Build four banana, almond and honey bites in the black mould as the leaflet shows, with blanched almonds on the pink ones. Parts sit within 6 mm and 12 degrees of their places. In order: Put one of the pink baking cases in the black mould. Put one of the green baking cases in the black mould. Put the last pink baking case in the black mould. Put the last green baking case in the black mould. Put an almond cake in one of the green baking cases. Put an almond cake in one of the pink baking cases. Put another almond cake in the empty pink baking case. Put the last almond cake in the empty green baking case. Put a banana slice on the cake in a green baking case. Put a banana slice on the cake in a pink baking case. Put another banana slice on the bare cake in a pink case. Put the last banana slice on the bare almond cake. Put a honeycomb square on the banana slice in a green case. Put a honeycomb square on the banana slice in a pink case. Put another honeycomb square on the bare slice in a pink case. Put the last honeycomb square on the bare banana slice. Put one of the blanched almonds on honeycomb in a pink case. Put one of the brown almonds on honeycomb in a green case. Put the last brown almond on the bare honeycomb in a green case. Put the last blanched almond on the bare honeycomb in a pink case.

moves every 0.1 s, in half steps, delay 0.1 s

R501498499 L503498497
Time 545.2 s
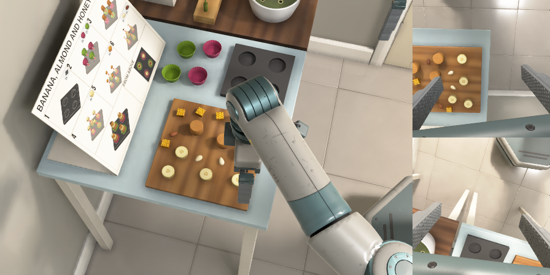C563 R601768465500600500491500400128e651715531 L517766365500600500491500400128e566710296

B501500505
B505498518
R501498496 B510497535
B514495551
B517495562
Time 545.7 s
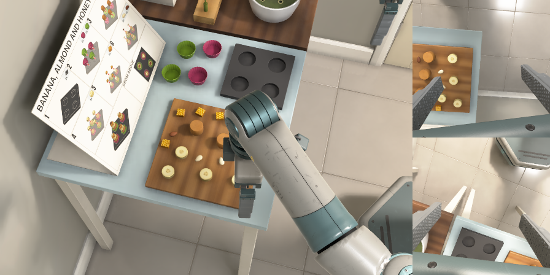C563 R592768460500600500498500400128e641716530 L516765355500600500498500400128e568710291

B519494569
B520494570
B518495565
B515496555
B511497541
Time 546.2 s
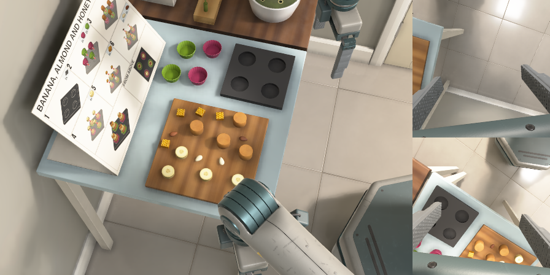C563 R564768437500600500522500402128e596715517 L514766317500600500521500402128e580710267

B506498524
hold
hold
hold
hold
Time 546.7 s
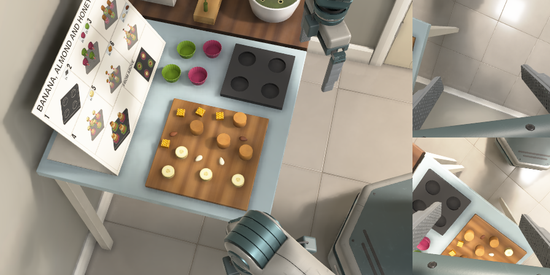C563 R559768431500600500527500404128e582715511 L516765308500600500527500404128e586710260

hold
hold
hold
hold
R496500502500502500460
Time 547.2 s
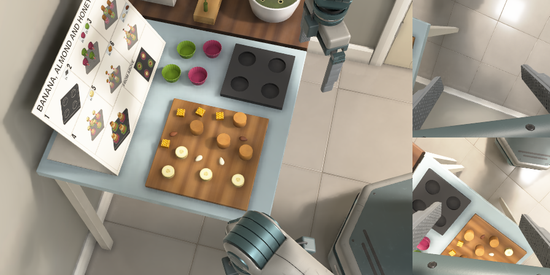C563 R559768430500600500527500404128e582715511 L516766308500600500527500404128e585710260

R483502506500504500460
R458514518500510500460
R432526529500516500466
R408544540500520500500
R393560547501524501500
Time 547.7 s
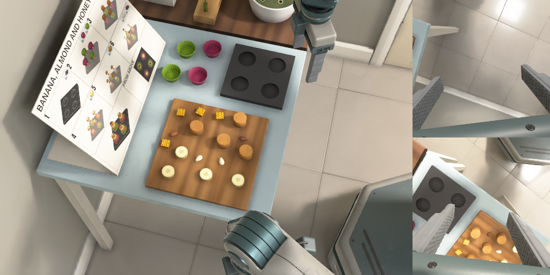C563 R551771433500600500522500402070e582717511 L516766308500600500527500404128e585710260

R384574550501526501500e489528498
R383586552500526503500
R381592551500526503500
R380598552502526504500
R380600552502526504500
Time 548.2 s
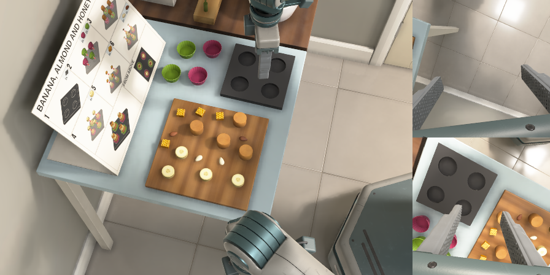C563 R528787443501600499504499400064e580724511 L516766308500600500527500404128e586711260

R380602552502528504500
R380596552502528504500e452522463
R381590551502526504500e449516458
R387578550502524504500
R398566544502522504500
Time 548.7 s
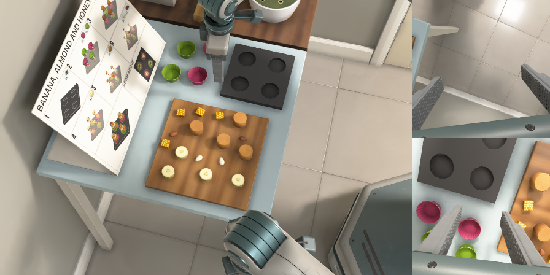C563 R503807454501600500485500401064e572729505 L516766308500600500527500404128e586710260

R422550534500518503500
R450534521500512503500
R475518509
hold
hold
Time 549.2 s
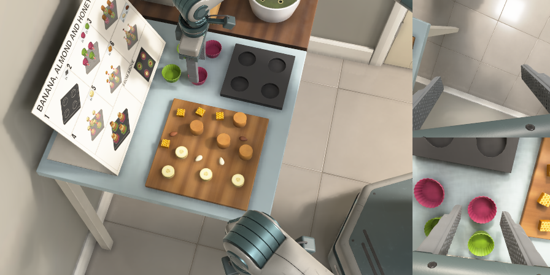C563 R490816460501600500476500403064e565732499 L516766308500600500527500404128e586710260

hold
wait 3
R503494497
R504494496
hold
hold
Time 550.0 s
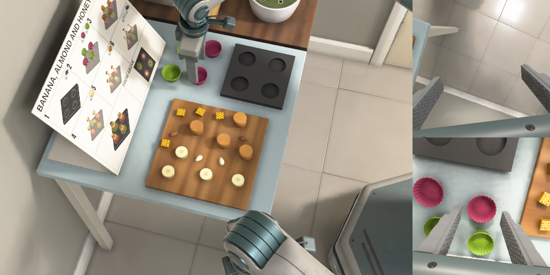C563 R490816459500600500476500403064e565732499 L516766308500600500527500404128e586710260

hold
R504510498
R504524498
R506536500
R504538498
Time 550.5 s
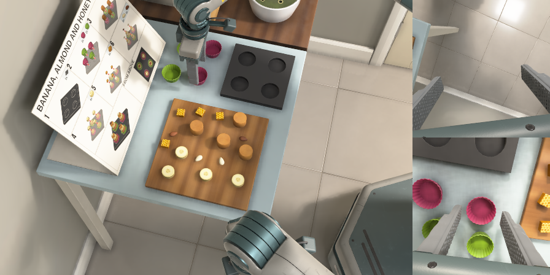C563 R491819459500600500476500403064e565733499 L516766308500600500527500404128e586710260

R504530498
R504520498
hold
R503502500
hold
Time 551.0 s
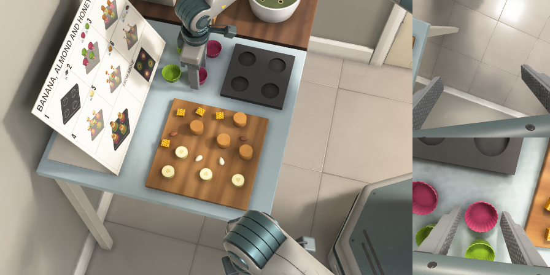C563 R491824459500600500476500403064e564735499 L516766308500600500527500404128e586710260

R501498499501500501461
hold
hold
R501496499500500500500
hold
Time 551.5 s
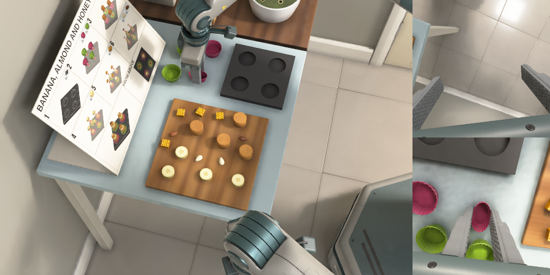C563 R491824459500600500476500403028e564735499 L516766308500600500527500404128e586710260

R501496499500500500496
hold
hold
R506482500
R511468502
R536454512
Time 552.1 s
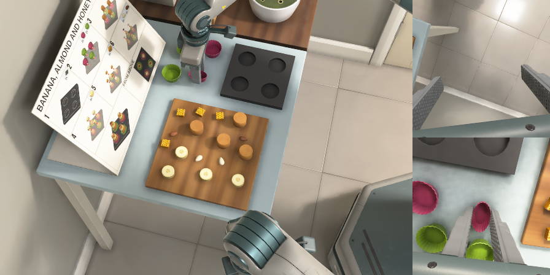C563 R491823459500600500476500403028e564735498 L516766308500600500527500404128e586710260

R566450523
R605462540
R632476552e603502586
R643496558
R636508554
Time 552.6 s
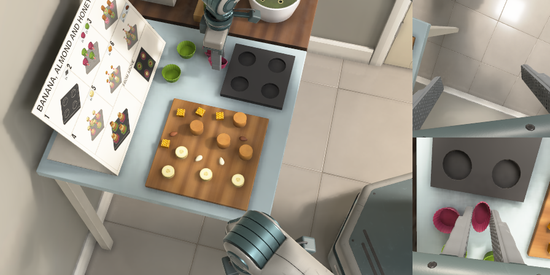C563 R507816466499600501476500403028e576734510 L516766308500600500527500404128e586710260

R605512538
R569510523
R537506510500500497500
hold
hold
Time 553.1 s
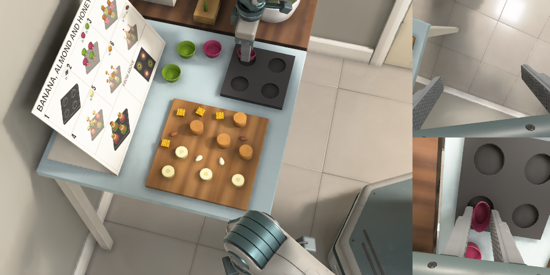C563 R524818473500600500476500403028e593737521 L516766308500600500527500404128e586711260

hold
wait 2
R503506500
R504516498
R506522500
R504522498
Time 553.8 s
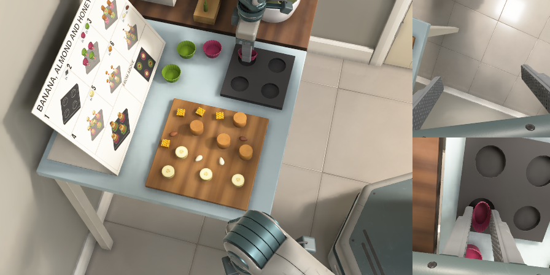C563 R525819473500600500476500403028e594738521 L516766308500600500527500404128e585711260

R504516498
R501510499
hold
R501500499500500500536
hold
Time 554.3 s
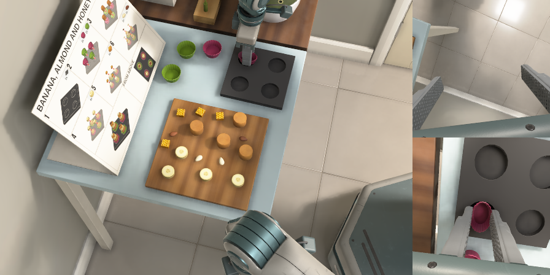C563 R525823473500600500476500403031e593738521 L516766308500600500527500404128e586711260

hold
hold
hold
hold
R503480500
R500464500
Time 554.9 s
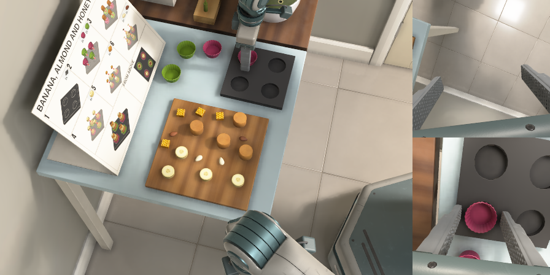C563 R525823473500600500476500403064e593738521 L516766308500600500527500404128e586711260

R492448500500502500500
R477444504500506500500
R440450512500514500500
R400464519500522500500e434472460
R362482527500528500500e405468438
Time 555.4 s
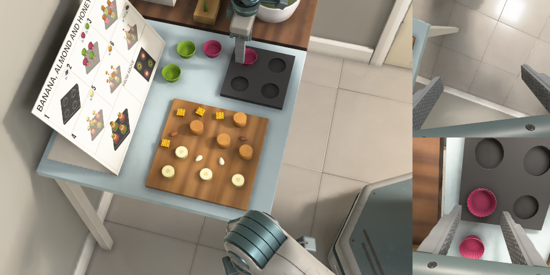C563 R519814474500600500471500404064e592737520 L516765308500600500527500404128e586711260

R343498531501532501500
R340508531501534501500
R352514529503532503500
R389514522503524503500
R428510515502516504500
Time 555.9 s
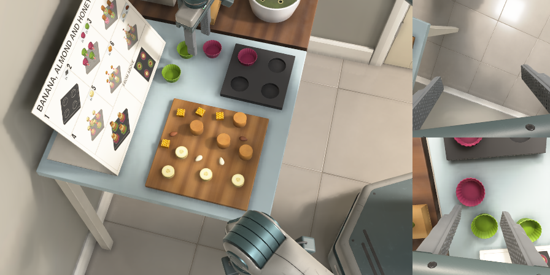C563 R489815480501600499451500413064e571733506 L516766308500600500527500404128e586710260

R465506508
hold
hold
hold
R501498499
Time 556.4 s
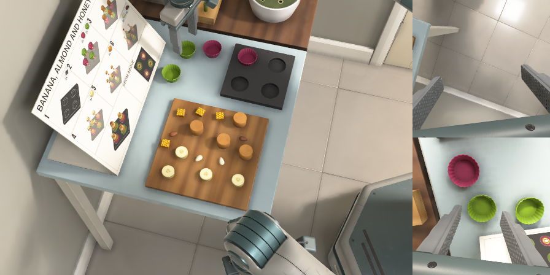C563 R482816481500600500447500415064e565734499 L516765308500600500527500404128e586710260

hold
R503504497
R506518497
R507530496
R506538497
R504534498
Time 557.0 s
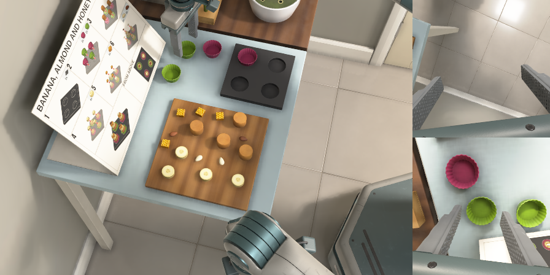C563 R482820481500600500447500415064e565735499 L516766308500600500527500404128e586710260

R504524498
R504514498
hold
hold
hold
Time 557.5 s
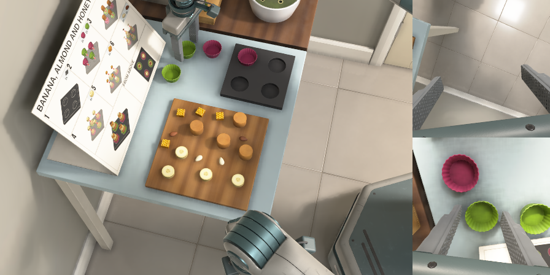C563 R483824481500600500447500415064e565737499 L516766308500600500527500404128e586710260

R501498499500500500461
hold
hold
hold
hold
hold
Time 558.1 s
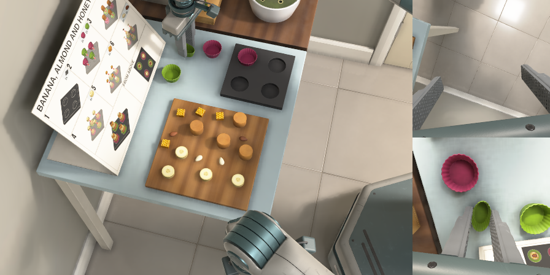C563 R482824481500600500447500415028e564737499 L516766308500600500527500404128e586710260

hold
R503496500500500500496
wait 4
R503480497
R504464498
R513442495
R529430492
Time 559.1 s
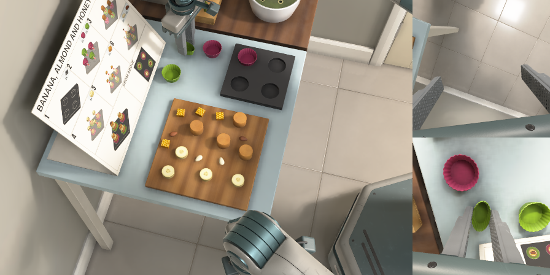C563 R482821481500600500447500415028e565736499 L516766308500600500527500404128e586710260

R567424484e544466541
R608424475
R646436467
R670454462500500497500
R681480459
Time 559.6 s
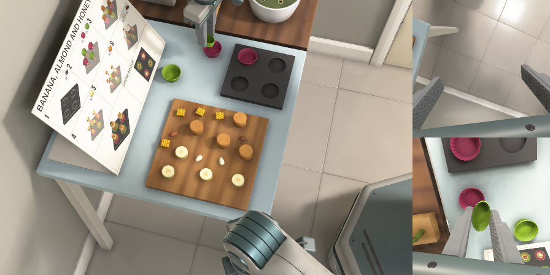C563 R500807477498600501447500415028e576731510 L516766308500600500527500404128e586710260

R683502457
R680526457
R671542460
R639554469
R602556475
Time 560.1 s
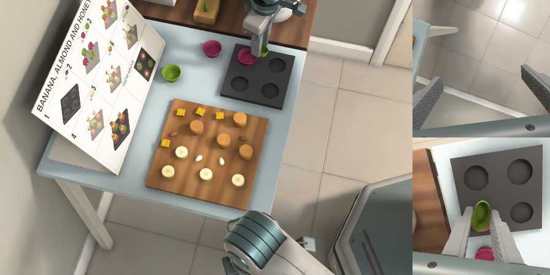C563 R535810469499600501447500415028e598737524 L516766308500600500527500404128e586710260

R560550485
R529538492
R511522497
hold
hold
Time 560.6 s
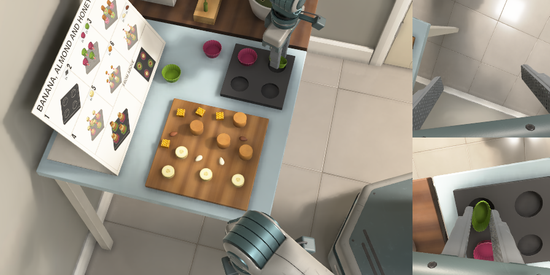C563 R545819467500600500447501415028e605741526 L516766308500600500527500404128e585710260

hold
hold
R501506499
R501514499
R501518499
R501516499
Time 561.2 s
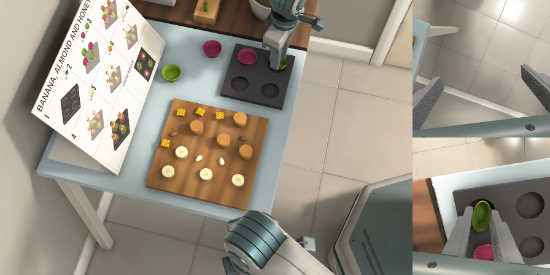C563 R545821467500600500447500415028e605741526 L516766308500600500527500404128e585710260

R503512500
R504508498
hold
R501500499499500501536
hold
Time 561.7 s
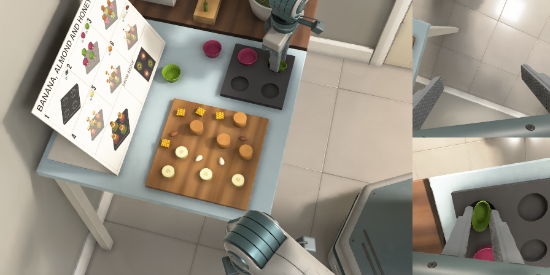C563 R545823467500600500447500415037e605741526 L516765308500600500527500404128e585710260

hold
hold
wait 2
R504480498
R501464499
R494448500
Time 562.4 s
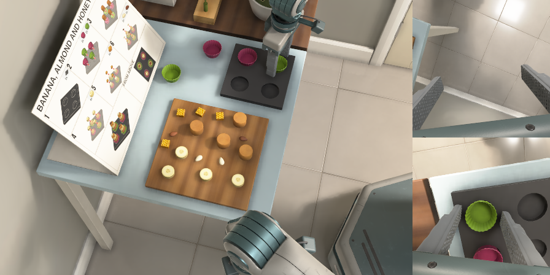C563 R545822467500600500447500415064e605741526 L516766308500600500527500404128e585710260

R482444505
R454450514
R423462524
R395478533e435474472 Le496504504
R378492539
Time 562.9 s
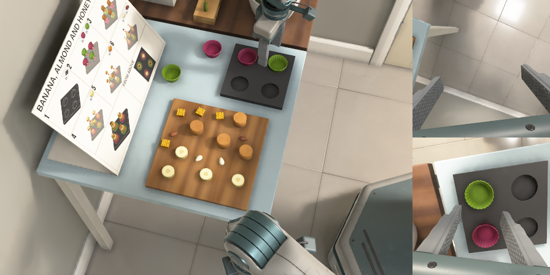C563 R536813470500600499447499415064e603740526 L516765308500600500527500404128e585710260

R370500542
R367508543
R374512541
R384516536
R413514528503500503500
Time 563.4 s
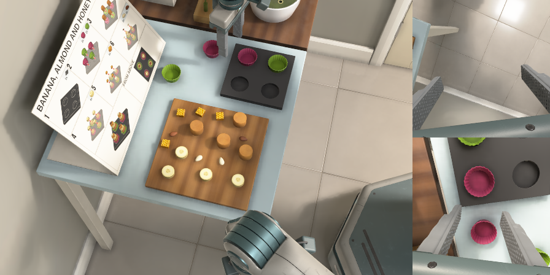C563 R510814478501600499447500415064e587735518 L516766308500600500527500404128e585711260

R444510519
R472504509
hold
hold
hold
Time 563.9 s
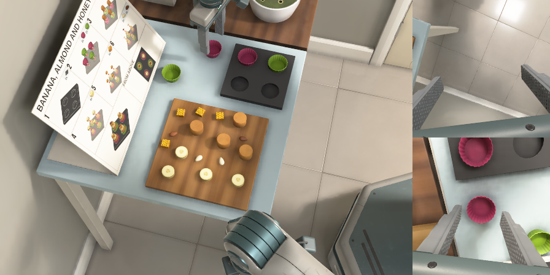C563 R500816481500600500447500415064e579734512 L516765308500600500527500404128e586711260

hold
R503512500
R504526498e494502495
R504538498e488506492
R503538500e488508492
R501530499e488508492
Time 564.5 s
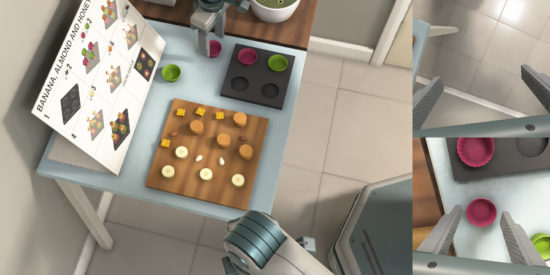C563 R500820481500600500447500415064e579735512 L516766308500600500527500404128e585711260

R503522500e490508493
Re490504493
hold
hold
hold
R503496500500500500461
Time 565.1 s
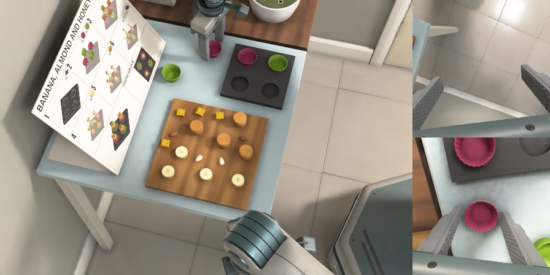C563 R500824481500600500447500415064e578736511 L516766308500600500527500404128e585711260

hold
hold
hold
R503498497
R503498497500500500496
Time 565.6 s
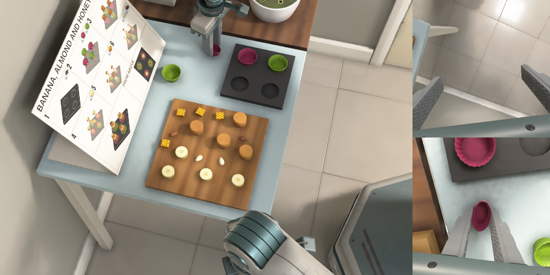C563 R500824481500600500447500415028e578736511 L516766308500600500527500404128e585711260

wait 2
R504482496
R510464493
R529444475
R554434454
R585434424
R610444403
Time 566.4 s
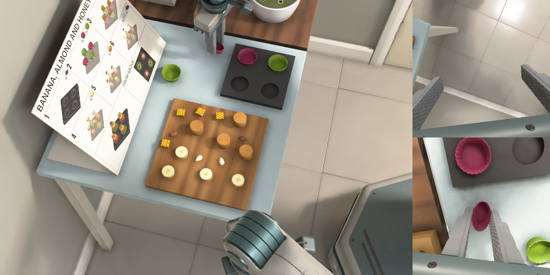C563 R504818478500600500447500415028e581734513 L516766308500600500527500404128e586711260

R625474390e527498517
R631502384e519498512
R628528387
R617538396
R589538422
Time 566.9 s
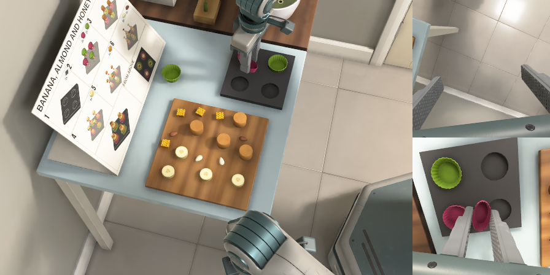C563 R527813458499600501447500415028e587734517 L516766308500600500527500404128e585711260

R561532447
R533520473
hold
hold
hold
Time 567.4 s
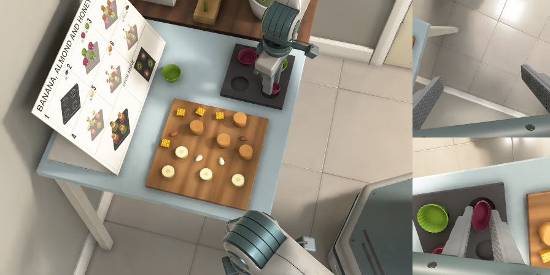C563 R539819447500600500447500415028e586735517 L516766308500600500527500404128e585711260

hold
R503504497
R501512499
R501518499
R501518499
R501512499
